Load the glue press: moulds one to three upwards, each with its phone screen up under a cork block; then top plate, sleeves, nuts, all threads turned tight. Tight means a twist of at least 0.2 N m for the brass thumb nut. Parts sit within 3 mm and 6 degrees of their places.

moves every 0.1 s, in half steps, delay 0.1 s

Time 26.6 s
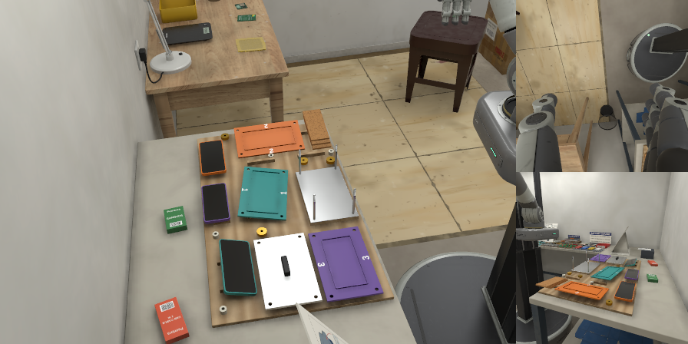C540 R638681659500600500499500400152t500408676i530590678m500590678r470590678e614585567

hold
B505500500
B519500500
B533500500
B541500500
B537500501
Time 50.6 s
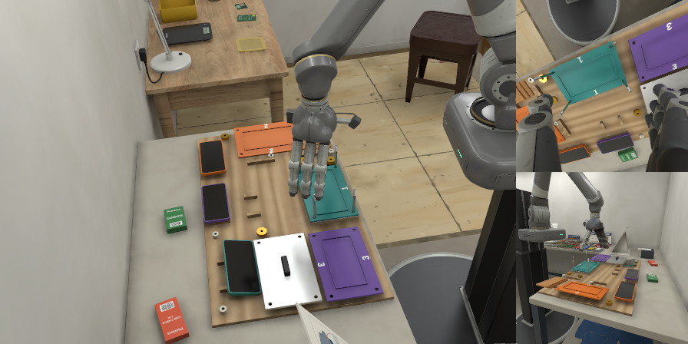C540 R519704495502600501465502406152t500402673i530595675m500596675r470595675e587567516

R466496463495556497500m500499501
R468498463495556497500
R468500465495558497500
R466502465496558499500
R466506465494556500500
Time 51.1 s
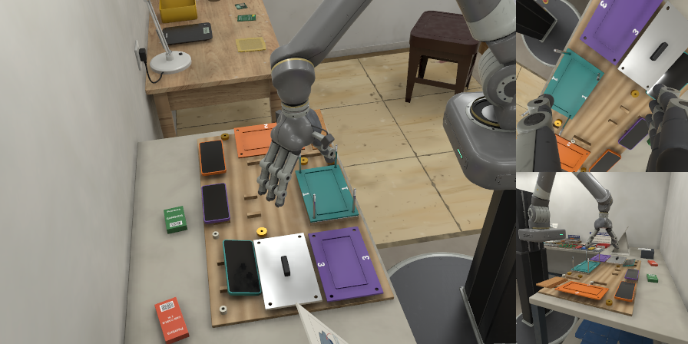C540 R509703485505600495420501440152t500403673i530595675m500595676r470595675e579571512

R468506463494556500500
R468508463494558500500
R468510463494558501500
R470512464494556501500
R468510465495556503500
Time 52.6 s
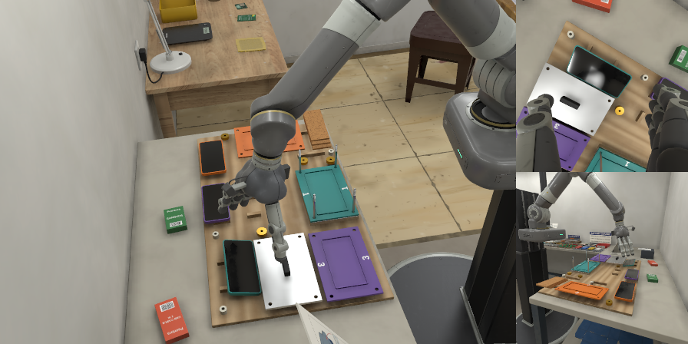C540 R482714454480597490448498586152t500403673i530595675m500595676r470595675e567583483

R479522472500542506500
R482522478499534504500
R488522485501524504500
R492520492500514502500
R497518495500508502500
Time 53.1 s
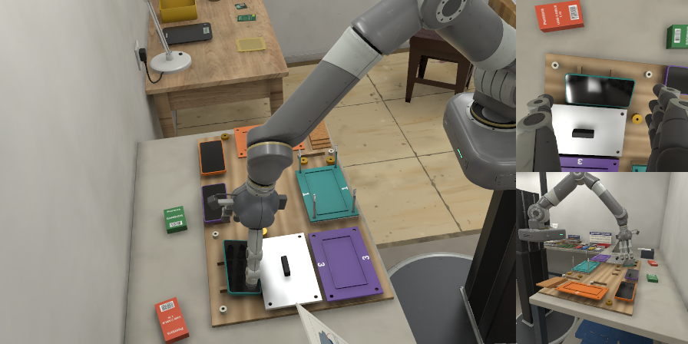C540 R476721447474597499483497599152t500403673i530595675m500595676r470595675e567590468

R498514499
R500510498
R500506500
hold
hold
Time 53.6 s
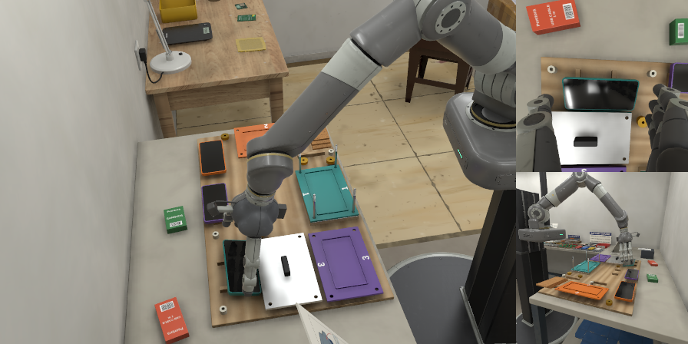C540 R475724446473596500487497599152t500403673i530595675m500595676r470595675e566593465

hold
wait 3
R500510500
R498520500
R496526501500500498500
R494524500
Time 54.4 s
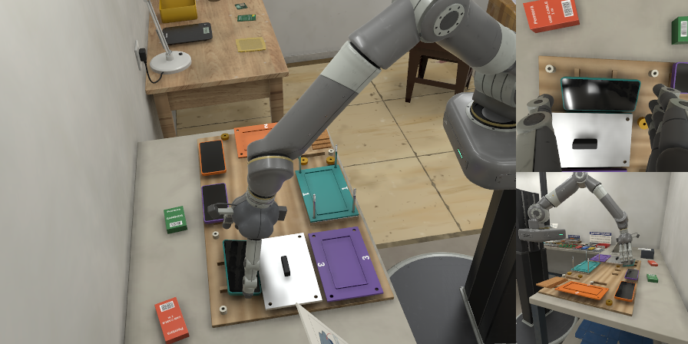C540 R475727446473596500487496599152t500403673i530595675m500595676r470595675e565594465

R496520501
R496514499
R496512499
R498510500t500504502i500497502m500494502r500498501
R498506500i500496502m500493502r500497502
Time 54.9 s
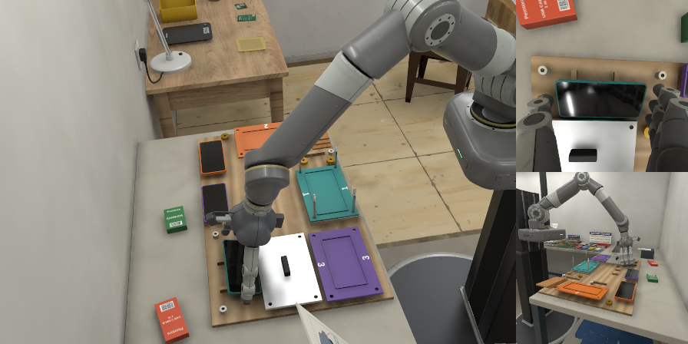C540 R474732446474597500486497599152t500403673i530595675m500595676r470595675e562598464

R500502500t500504502i500496502
R500502500t500503502i500496502m500494501r500497502
Rt500503501i500496501m500494501r500496502
Rt500499499i500494500m500499500r500496501
Rr500495500
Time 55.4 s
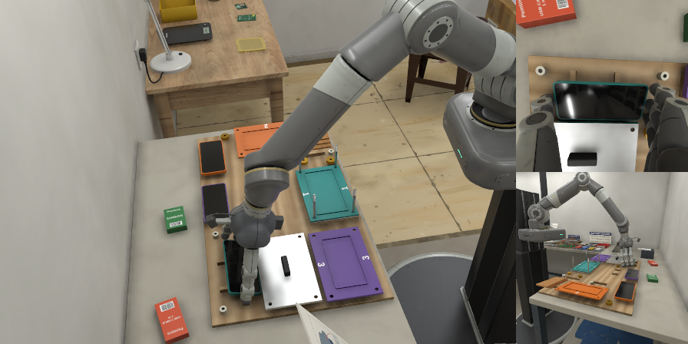C540 R474733446474597499487497599152t500406675i530589678m500587678r470591678e561598464

Ri500501500r500495500
Rr500495500
Rt500506503i500497501m500498501r500499501
Rt500511505i500493502m500495502r500497502
Rt500516506i500491502m500493502r500495502
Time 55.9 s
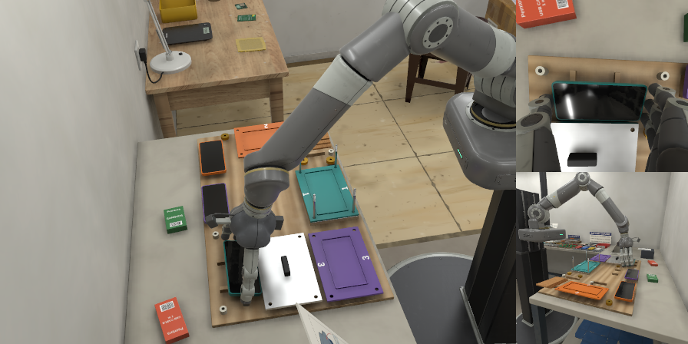C540 R474733446474597500486497599152t500405674i530588678m500587678r470586678e561598464

Rt500516506i500492502m500492503r500492503
R500498502t500515505m500492502r500492502
R500490502t500514505i500492502
R500480500
R500464502e512478514
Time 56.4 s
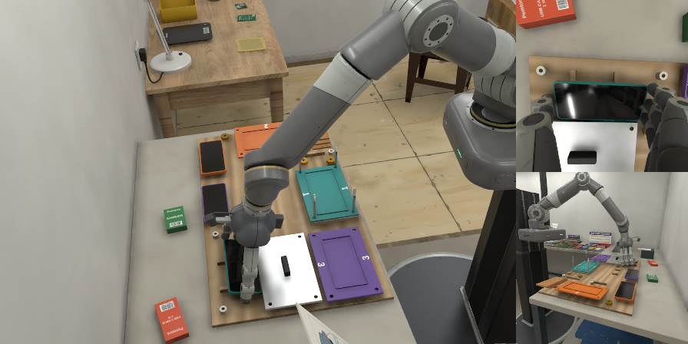C540 R474732446474597499487497599152t500407675i530586678m500586678r470586678e562598465

R506450507
R515438517500500498500
R525430527501500496500
R537432542500500494500
R547438554500500492500
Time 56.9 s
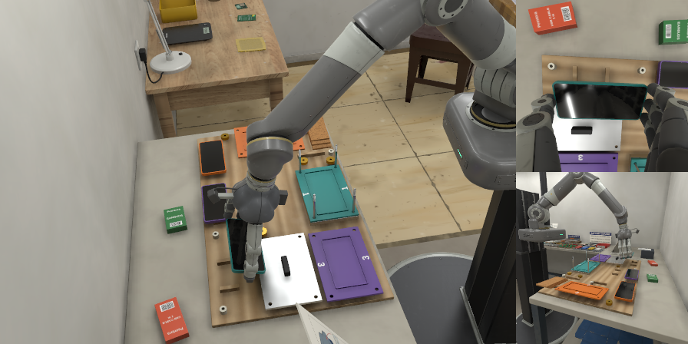C540 R478716450475597500486497599152t500407675i530586678m500586678r470586678e568588470

R554446565502500491500
R559456570504500491500
R563466571501500489500
R564472573501500489500i500491502
R564478575503500489500
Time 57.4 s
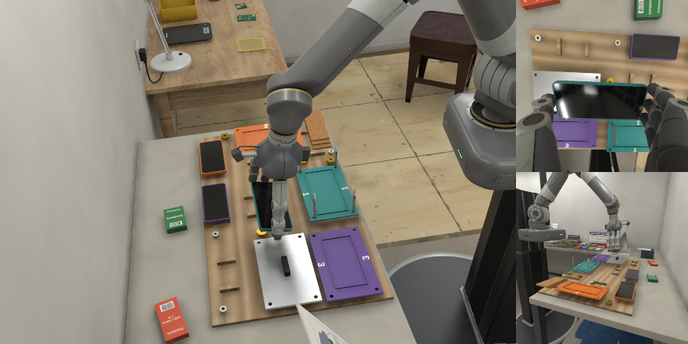C540 R494704468483599500486497599152t500407675i530586678m500586678r470586678e580574482

R564482573503500489500
R564488573501500489500
R565494576501500489500
R564498575503500489500
R563502571503500489500
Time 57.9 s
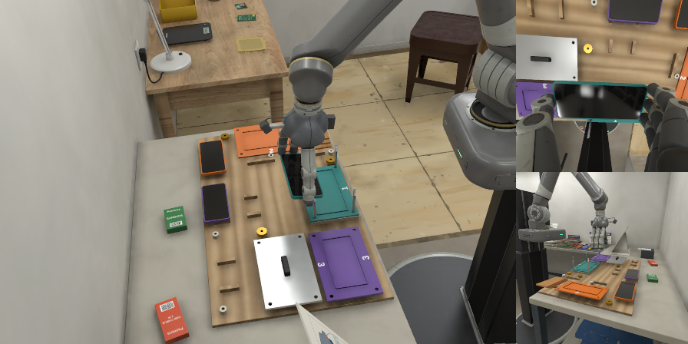C540 R512700489492600502485497599152t500407675i530586678m500586678r470586678e591566492

R555506562501500489500
R547510554502502491500t500513504
R535516541502502493500
R526518529501500496500
R515518517
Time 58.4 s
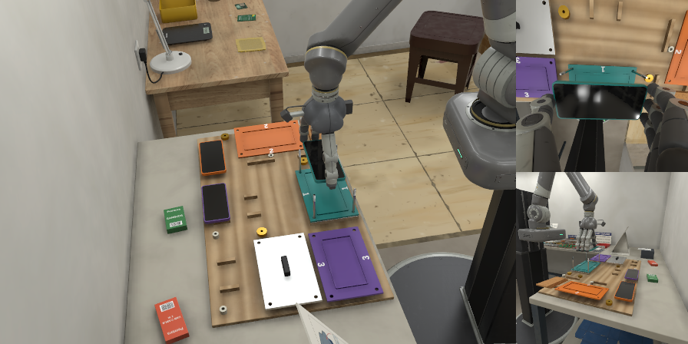C540 R525703504499600503486497599152t500407675i530585678m500586678r470585678e595564498

R506516509501500498500
R503514503
R500510500
R500504500t500513505i500490503
hold
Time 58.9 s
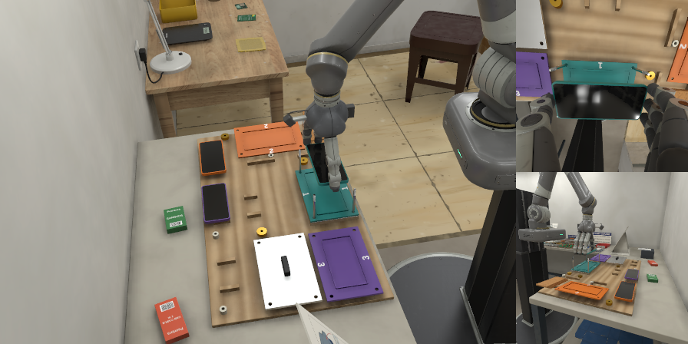C540 R527707506500600504486496599152t500407675i530585678m500586678r470585678e593565498

hold
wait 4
R500508500
R500518500
R498528499501500496500
R498538499500498494500
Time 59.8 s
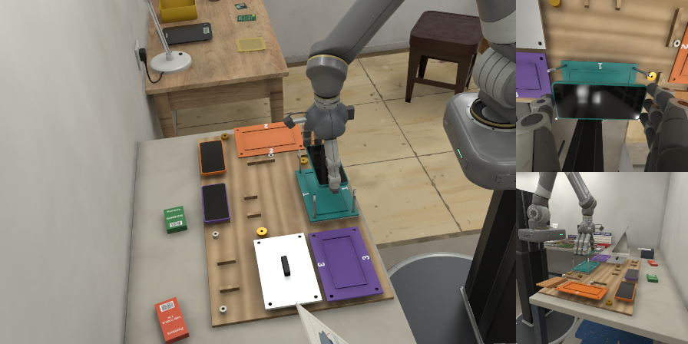C540 R527709505500600504486496599152t500406675i530585678m500585678r470585678e591566498

R498544499
R500546500
R500542500500500500500
R500536500
R500526500
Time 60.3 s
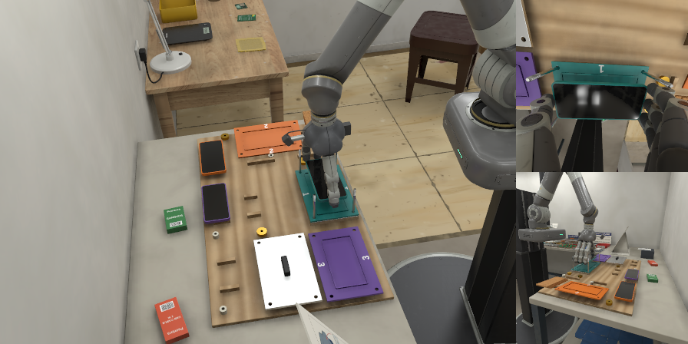C540 R526721505503600504485497599152t500406675i530585678m500585678r470585678e580571495

R502520501
R502514501
R500510500
R500508500
R500506500
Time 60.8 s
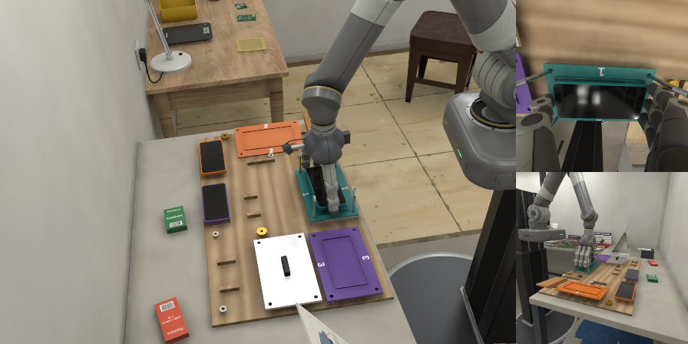C540 R526727505503600504485497599152t500406675i530585678m500585678r470585678e575574495

R500504500
R500504500
hold
hold
hold
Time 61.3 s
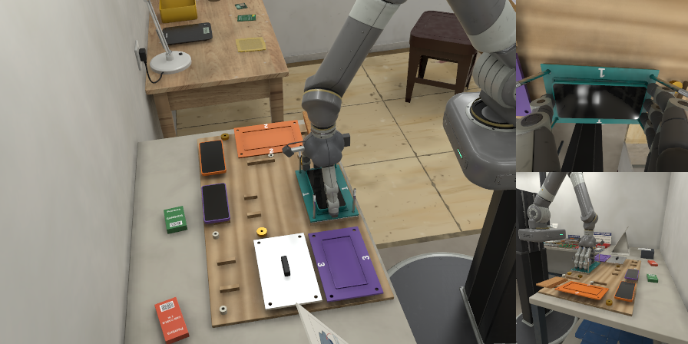C540 R526729505503600504485497599152t500406675i530585678m500585678r470585678e574575494

Rt500506503i500495502m500497501r500497501
Rt500500501i500500501m500500501r500500501
Rt500499500i500502500m500502500r500502500
Rt500498499i500503500m500503500r500503500
R500500500t500495497i500508498m500508498r500508498
Rt500498499r500507498
hold
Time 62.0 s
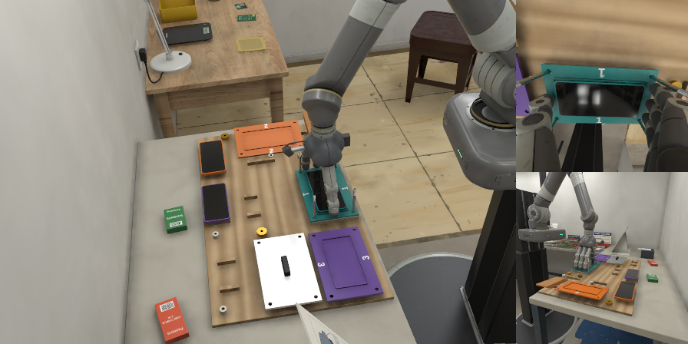C540 R526729505503600504485497599152t500403673i530591677m500592677r470591678e574575494

hold
hold
Rt500501500
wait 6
R500492500
R500482500
R500470500
R502462500t500504502i500495501m500493501r500494501
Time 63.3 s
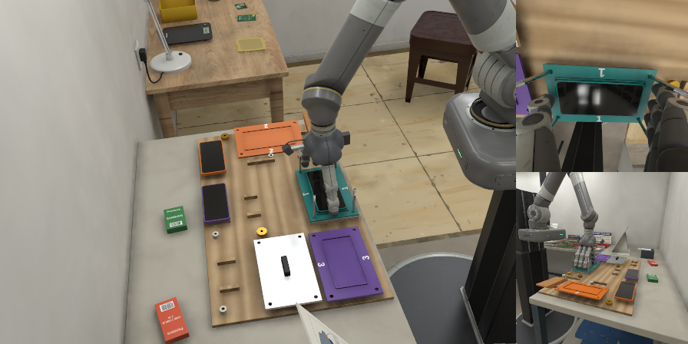C540 R526727505503600504485497599152t500404674i530593677m500594677r470594677e576574495

R500450500t500512502i500488501m500486501r500486501
R500442502m500489501r500489501
R500444502t500511501i500487500m500488500r500488500
R500450502t500509500i500488500m500488500r500488500
R498458509501494498500t500508500i500488500m500489500r500488500
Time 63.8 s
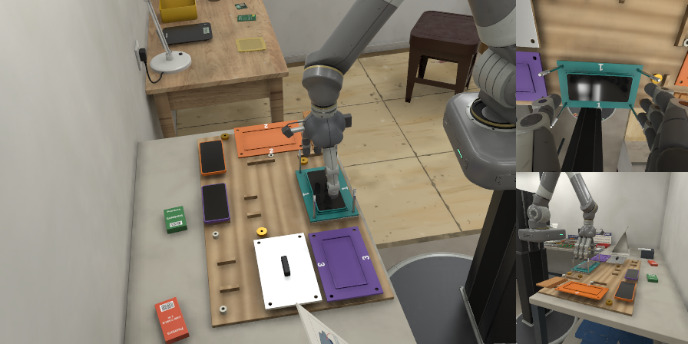C540 R526713505503600504485497599140t500416676i530580678m500579678r470579678e587568496

R499466519501486498500t500507500i500488500m500489500r500488500
R500472531500480498500t500507499i500487500m500488500r500488500
R500478539500472498500t500508499i500487500m500488500r500488500
R500484549501466498500t500509499i500487500m500488500r500488500
R500490556501462498500t500510500i500487500m500488500r500488500
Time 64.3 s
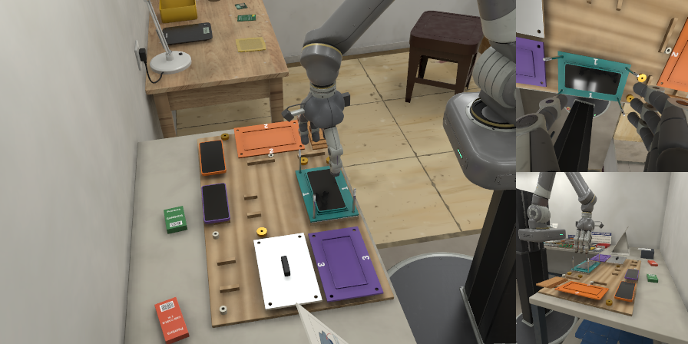C540 R526704512503600504470497595109t500428676i530560678m500560678r470560678e593564500

R501496560501460496500t500510500i500488500m500488500r500488500
R501500562503458495500t500511500i500495500m500490500r500495500
R499504560503458497500t500512500i500495500m500495500r500495500
R499506560504458499500t500512500i500496500m500496500r500496500
R501508562502458500500t500511500m500498500
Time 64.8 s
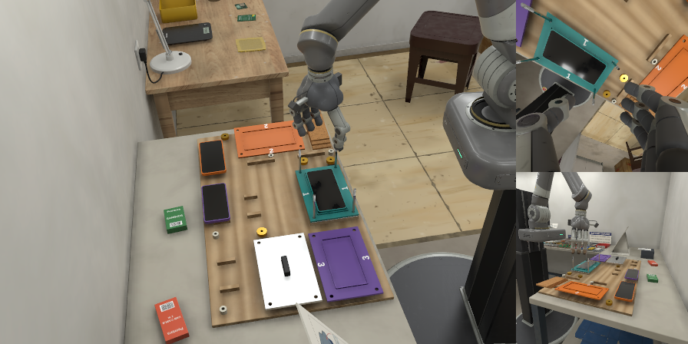C540 R526703528504600507435497576080t500442676i530546678m500545678r470547678e592565506

R501510562501458498500t500501500i500499500r500499500
R501514560503458497500t500504500i500497500m500497500r500496500
R501516560504458499500t500505500i500499500m500499500r500499500
R501516560504460499500t500505500
R501518560504460499500t500501500
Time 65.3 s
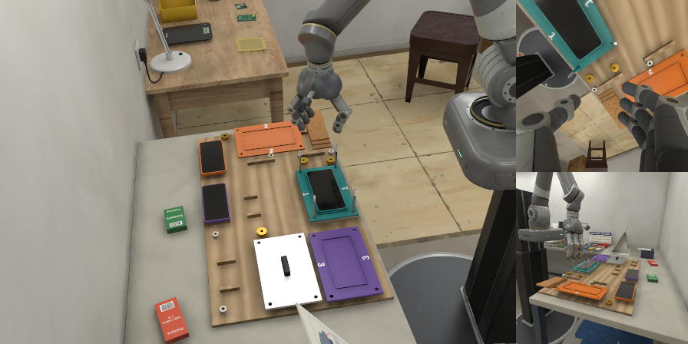C540 R526706545502599511410497544068t500451676i530542678m500542678r470542678e588566512

R501522560504460501500t500505500i500498500m500498500r500497500
R501522560502460501500t500502500i500501500m500501500r500501500
R502522555502462500500r500501500
R502524549504466499500
R500524541504472501500
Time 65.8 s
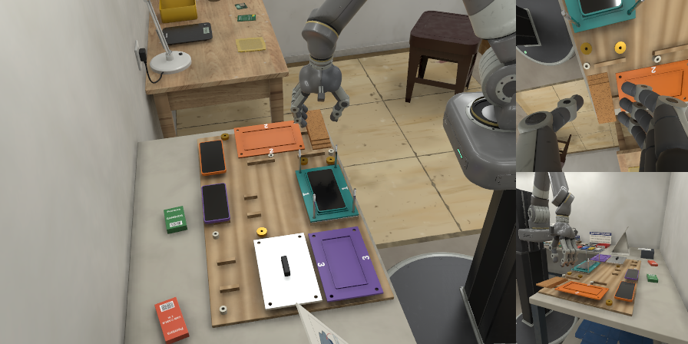C540 R527712562498599513400497507064t500455676i530542678m500542678r470542678e584569520

R500524533502478501500
R500522525500482502500
R501520518500488500500
R500518508500494500500
R500516502
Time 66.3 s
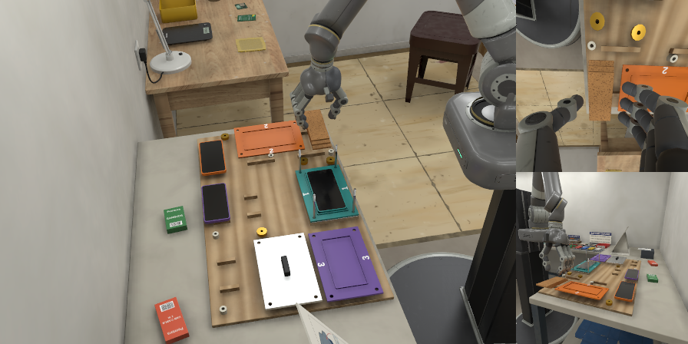C540 R527719570495599514401497486064t500455676i530542678m500543678r470543678e581572527

R500512500
R500508500
hold
hold
hold
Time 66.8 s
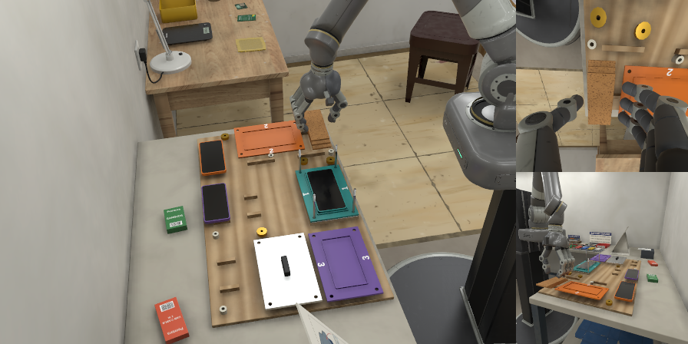C540 R527721571495599514401497486064t500455676i530542678m500543678r470543678e579574528

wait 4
R500510502
R501520504
R499526504500500498500
R499528504
R499522504
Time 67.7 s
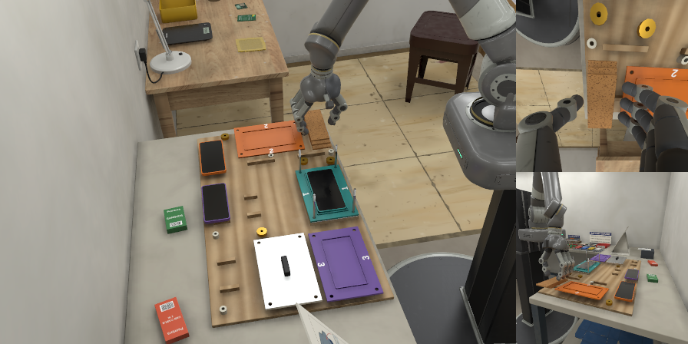C540 R527725571495599514401497486064t500455676i530542678m500543678r470543678e576576530

R499516502
R500512502
R500510502t500504500i500496500m500496500r500496500
R500506500t500505500i500495500m500495500r500495500
R500504500t500505500i500495500m500495500r500495500
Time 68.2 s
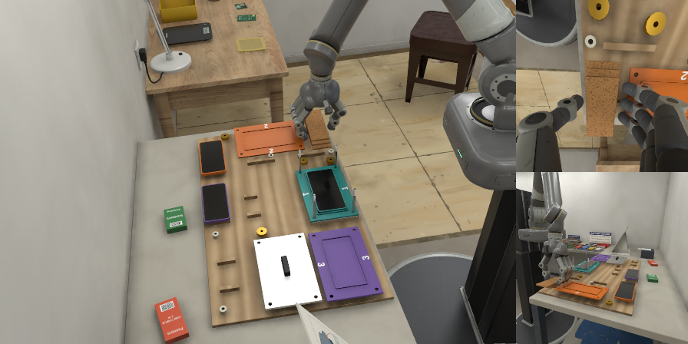C540 R526730572496599514401498486063t500456676i530542678m500542678r470542678e573578532

Rt500505500i500495500m500495500r500495500
Rt500505500i500495500m500495500r500495500
Rt500501500i500495500m500495500r500495500
Rt500503500i500499500m500499500r500499500
Rt500506498m500499499r500499499
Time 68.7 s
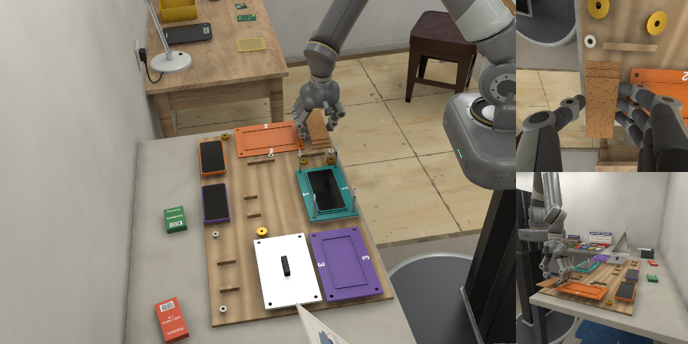C540 R526730572495599514401497486053t500459676i530535678m500535679r470535678e573579532

Rt500509498i500498499m500498499r500498499
Rm500497499
Ri500496499m500496499r500496499
hold
hold
R499490496
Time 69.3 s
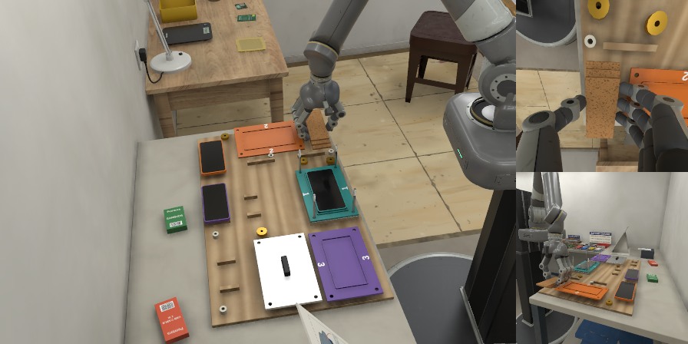C540 R526730572495599514401497486052t500461676i530536678m500536678r470536678e573579532

R500480492
R500468477498500500500
R501462463
R500456444498500499500
R502452427495500497500
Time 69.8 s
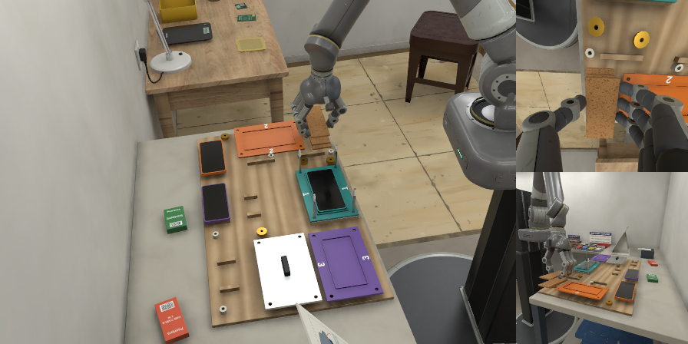C540 R526723566495599513401497486052t500461676i530536678m500536678r470536678e577574528

R501450415496500499500
R502450409494500500500
R500454403493500498500
R500458401493500498500
R501462399493500498500
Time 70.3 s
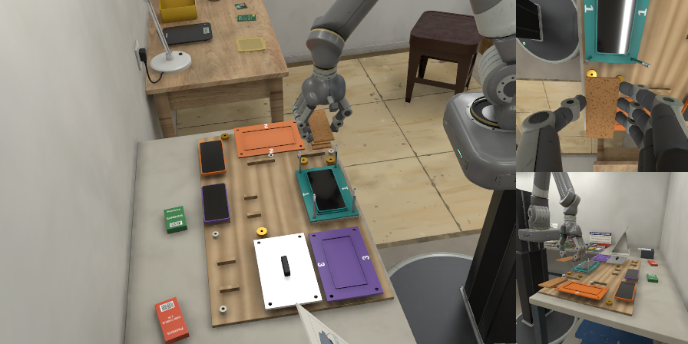C540 R527709541496600508401497486052t500461676i530536678m500536678r470536678e589566516

R503466398493500498500
R501470397493500498500
R499476399494500500500
R499488407494500500500
R503498421493500498500
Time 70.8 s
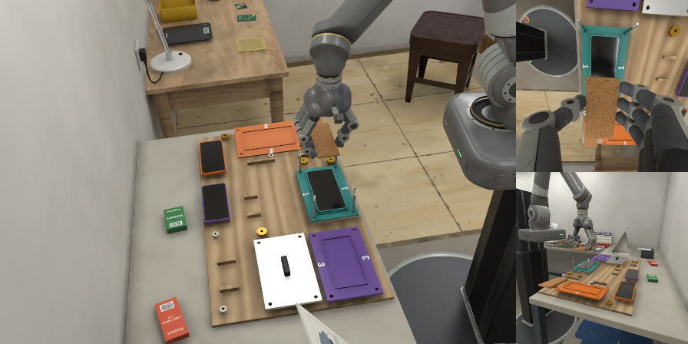C540 R527701512497600503401497486052t500461676i530536678m500536678r470536678e599562508

R499512438
R499522457496500499500
R500524477
R500522492
R500518498
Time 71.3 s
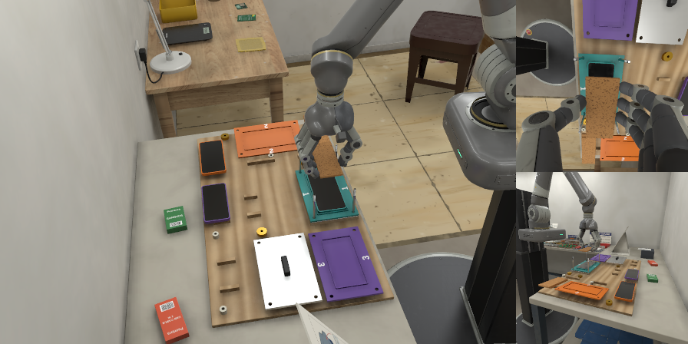C540 R527705500498600500401498486052t500461676i530536678m500536678r470536678e596563505

R500512500
hold
hold
hold
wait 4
R500510500
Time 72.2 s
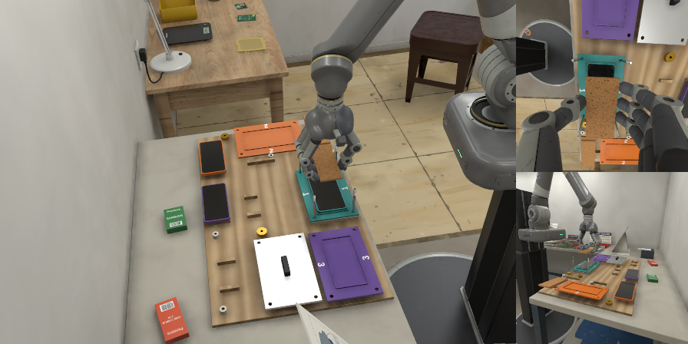C540 R527708500498600500401498486052t500461676i530536678m500536678r470536678e593564505

R500522502
R502538501498498500500
R503548503
R502550501
R500546500498500500500
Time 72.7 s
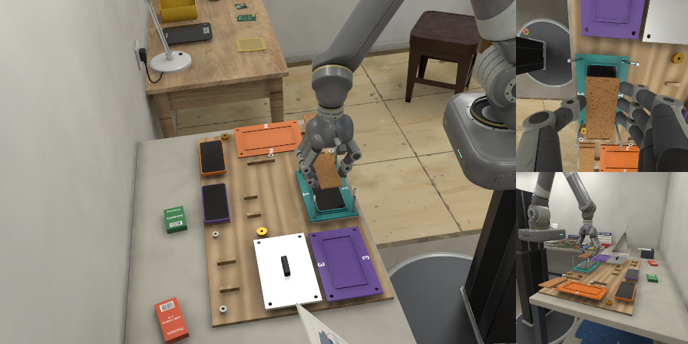C540 R528715500498600499401498485052t500461676i530536678m500536678r470536678e587567505

R500536500
R500528502
R500520500
R500514498
R500512500
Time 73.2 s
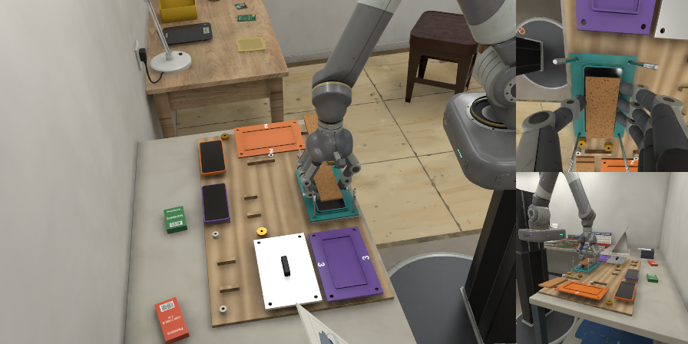C540 R528725500498600498401498485052t500461676i530536678m500536678r470536678e579571506

R500510500
R500506500
R500504500
hold
hold
